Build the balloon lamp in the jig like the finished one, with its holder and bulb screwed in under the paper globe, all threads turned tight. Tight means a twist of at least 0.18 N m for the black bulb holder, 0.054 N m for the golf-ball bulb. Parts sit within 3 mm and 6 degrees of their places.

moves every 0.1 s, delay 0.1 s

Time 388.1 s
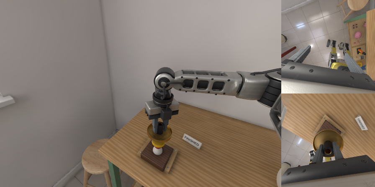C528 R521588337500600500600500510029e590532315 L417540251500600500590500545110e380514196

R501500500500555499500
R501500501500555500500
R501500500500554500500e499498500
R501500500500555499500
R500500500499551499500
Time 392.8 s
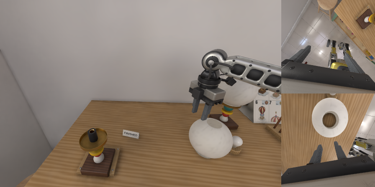C528 R560575345500600500535500406039e612533295 L417541251500600500590500545110e380514196

hold
R515501502500501500531
R532503503
R546506504500501500500
R552510504500502500500
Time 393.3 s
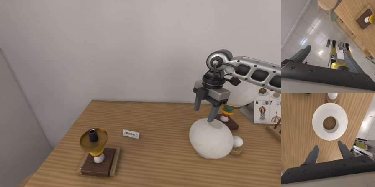C528 R569576345500600500534500406070e616533290 L417541251500600500590500545110e380514196

R554514504
R554518504500502500500
R551524503
R549529501501502500500
R544534499501502499500
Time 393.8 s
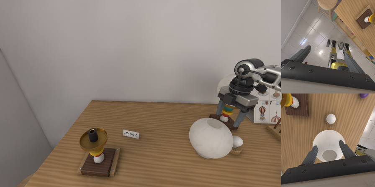C528 R597586347499600500531500405070e621534278 L417541251500600500590500545110e380514196

R539537497500502499500e504503490
R527535495
R515528494500501500500
R506516496
hold
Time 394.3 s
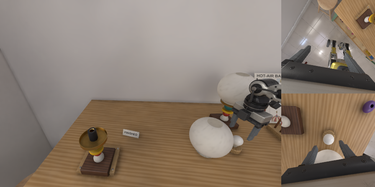C528 R613602345500600499528500404070e622534275 L417540251500600500590500544110e380514196

R500500500
hold
hold
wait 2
R499513500
R499525500
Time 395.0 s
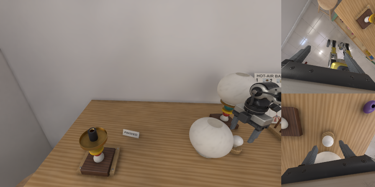C528 R613605345500600500528500404070e622534276 L417540251500600500590500545110e380514196

R499526501
R499521501
R500514500
R500508500
hold
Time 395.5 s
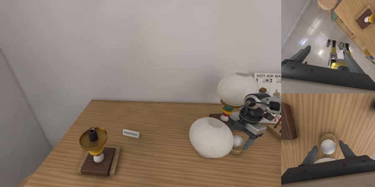C528 R612615345500600500528500404070e621534278 L417540251500600500590500545110e380514196

hold
R500500500500500500472
hold
hold
hold
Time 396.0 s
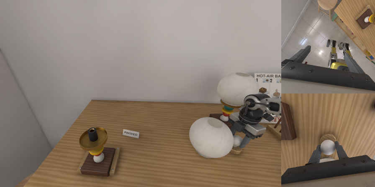C528 R612615345500600500528500404044e621534279 L417540251500600500590500545110e380514196

hold
R500500500500500500497
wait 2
R500486500
R500472501
R500462507500496500500
R500458515500492500500
R492457522500490500500
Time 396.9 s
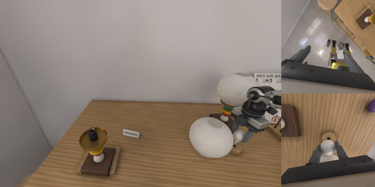C528 R612602348500600500532500405043e621534278 L417540251500600500590500545110e380514196

R483457525500489500500
R472460525500489500500
R465465524500489500500
R458470521500489500500e484496528
R454474517500489500500e483492526 Le500498500
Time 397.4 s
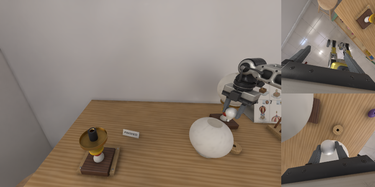C528 R599581360500600500551500414043e614533292 L417540251500600500590500545110e380514196

R450479512500490500500
R448482509500490500500
R447485505500489500500
R446486502500489500500
R445488499500489500500
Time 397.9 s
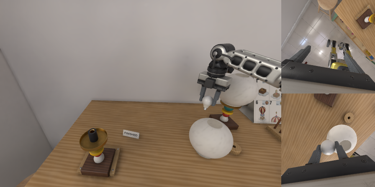C528 R572572365500600500567500426043e604531304 L417541251500600500590500545110e380514196

R445491497500490500500
R445492494500490501500e477493519
R445493492500489501500e476493518
R445494490500489500500e474493517
R445496488500490500500
